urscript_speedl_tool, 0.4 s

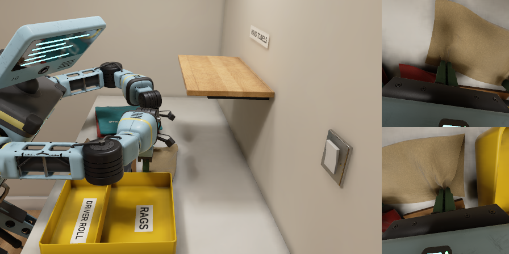R -124 646 1061, -1 100 1, 4 1 -100, 2. L -126 645 1242, 2 100 1, 10 1 -99, 2. Base. Camera 661, 2 40 92, 100 -5 0

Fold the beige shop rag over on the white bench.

speedl(in_tool([0.000, 0.012, 0.000, 0.00, 0.01, 0.02]), a=5) # right
rq_move(217) # right
speedl(in_tool([-0.001, -0.012, -0.003, -0.01, 0.00, 0.00]), a=5) # left
rq_move(219) # left
set_base([0.000, 0.000, 0.000])
